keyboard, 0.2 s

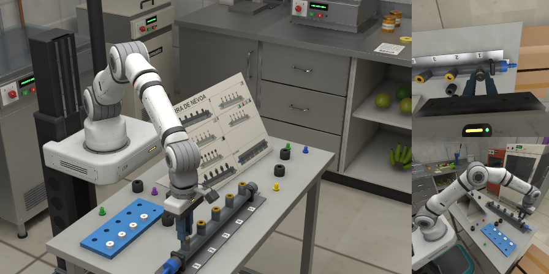R -59 888 1188, 0 100 1, -53 0 -85, 20. Camera 987, 0 46 89, 100 1 0

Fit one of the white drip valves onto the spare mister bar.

> z10
